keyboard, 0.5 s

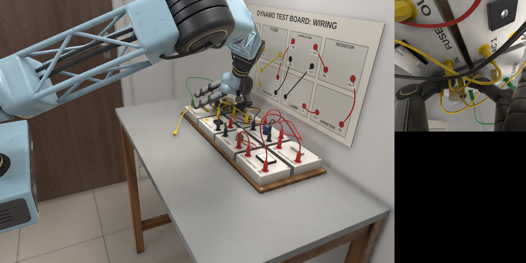R 121 449 1075, -16 91 39, -98 -18 1, 18, tips 0 -22 158, 30 124 158, 0 20 160, -30 124 157. Camera 503, 0 46 89, 100 0 0

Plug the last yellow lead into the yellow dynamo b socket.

> a4 r17 w4 l1 x1
